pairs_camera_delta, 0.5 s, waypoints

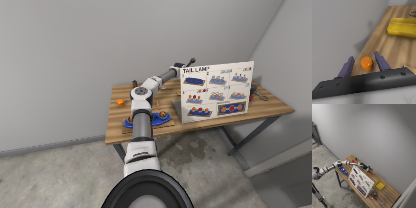R 274 -230 879, 58 -6 81, 72 50 -48, 60. Base. Camera 538, 0 -70 -71

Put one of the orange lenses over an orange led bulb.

position x=+6 y=+25 z=+35 rotation rx=+0.2 ry=-0.2 rz=-0.1 | base forward=+0 left=+0 turn_left=+0.0
